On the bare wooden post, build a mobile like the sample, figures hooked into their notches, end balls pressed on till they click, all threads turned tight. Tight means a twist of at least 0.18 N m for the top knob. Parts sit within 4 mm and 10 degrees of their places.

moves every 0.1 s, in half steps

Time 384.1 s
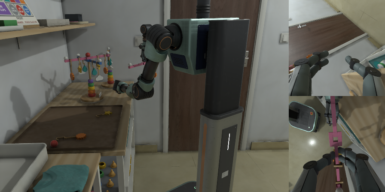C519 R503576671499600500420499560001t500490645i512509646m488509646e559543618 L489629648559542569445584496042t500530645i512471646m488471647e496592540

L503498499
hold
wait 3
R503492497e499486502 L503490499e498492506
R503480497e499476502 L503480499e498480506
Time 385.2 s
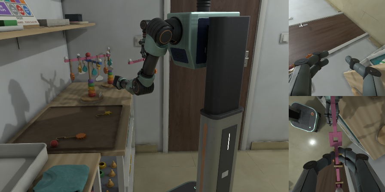C519 R503568671499600500420499560001t500490645i512509646m488509646e559534618 L489620648559542570445584496042t500530645i512471646m488471647e496584540

R503448497e499446504 L501448498e499456504
R503454497e499450504 L503454499e499456504
R503460497e501452503 L503460499e498456506
R503458499e501452503 L503458499e498454506
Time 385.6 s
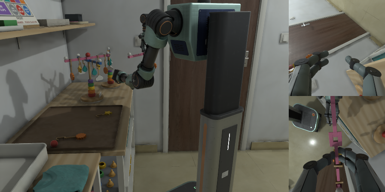C519 R503558671499600500420499560001t500490645i512509646m488509646e558525618 L489611648558542570445584496042t500530645i512471646m488471647e497575540

R505456498e501452503 L503456499e498454506
R505450498t500524487m500481491e501448504 L503450499e499454504
R503452497e499448504 L503452499e499454504
R503456497e499450504 L503456497e496456505
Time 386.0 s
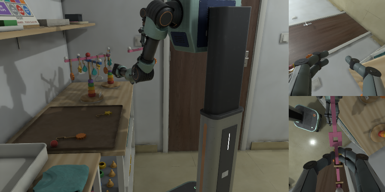C519 R503548671499600500420499560001t500490645i512509646m488509646e558515618 L489601648558542570445584496042t500530645i512471646m488471647e497566540

R503456497e499450502 L501456498e496454505
R503456499e501450503 L501456498e496454505
R503456497e501450503 L503456499e498454506
R505454498e501450503 L503456499e499454504
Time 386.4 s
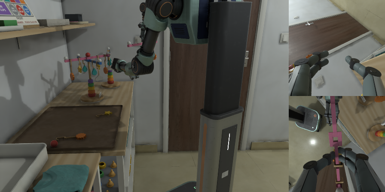C519 R503539671499600500420499560001t500490645i512509646m488509646e558506618 L489592648559542570445584496042t500530645i512471646m488471647e497556540

R505458498e501452503 L503458499e498454506
R505468498e501456503 L503466499e495454507
R503482497e501470503 L503480497e496468505
hold
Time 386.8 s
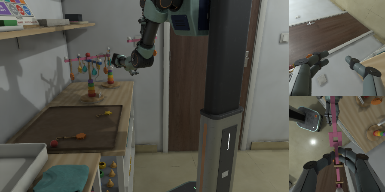C519 R503533671499600500420499560001t500490645i512509646m488509646e559499618 L489585648558542570445584496042t500530645i512471646m488471647e496548540

hold
hold
hold
hold
